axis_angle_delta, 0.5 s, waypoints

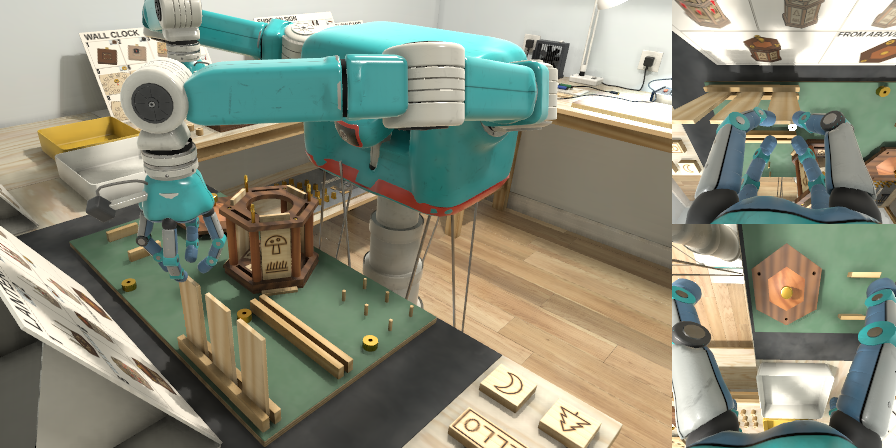R 364 -241 207, -1 0 -100, 72 -69 -1, 126, tips 0 -94 108, 94 0 109, 0 92 111, -94 0 109. L 594 139 166, 0 1 -100, 72 -70 -1, 29, tips 0 22 123, 21 0 123, 0 -21 123, -21 0 123. Base. Camera 836 662 524, -61 -63 -48, -73 68 2

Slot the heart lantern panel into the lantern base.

right position: 0.0 0.0 0.0; thumb: 0.0 0.0 0.0; index: 0.0 0.0 -0.1; middle: 0.0 0.2 -0.2; ring: 0.0 0.0 0.0
left position: -0.1 -0.1 -2.2; gripper: 3.0; thumb: 0.0 0.0 0.0; index: 0.0 0.0 0.0; middle: 0.0 -0.1 0.0; ring: 0.0 0.0 0.0
base: 0.0 0.0 0.0
